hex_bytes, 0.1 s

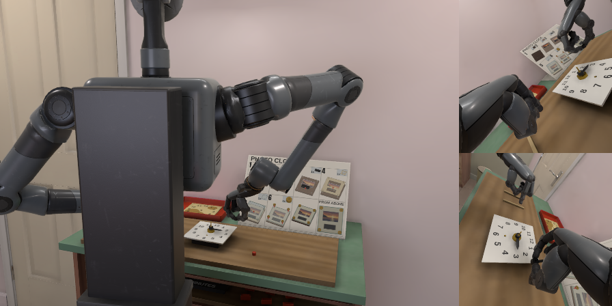R 29 488 1202, -1 100 0, -63 -1 78, 3, tips 16 32 107, 25 57 109, 6 45 63, -13 42 57. L -201 494 1265, 30 91 29, -65 42 -64, 0, tips 23 -44 81, 24 -48 124, 6 -44 75, -13 -40 66. Base. Camera 1406, 0 21 98, 100 -1 0

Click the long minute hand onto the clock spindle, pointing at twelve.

8B88BA7F77FC80984EFFF800800800800800800800800800800800800800800800800800800FFF800800800800800800800800800800800800800800800
